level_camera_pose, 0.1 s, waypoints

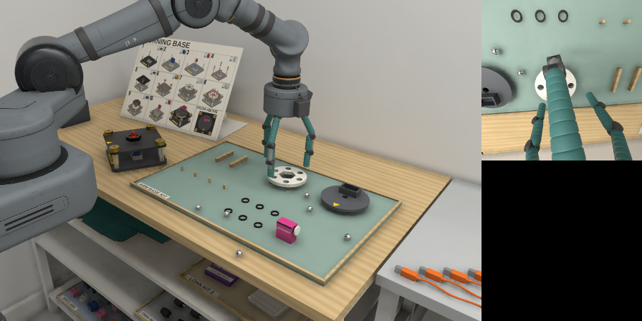R 105 462 945, 0 100 -1, -100 0 -3, 109. Camera 1319, 0 43 90, 100 -1 0
R526615486500600499400500497109

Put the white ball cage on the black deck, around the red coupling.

R530617485501600499400501494109
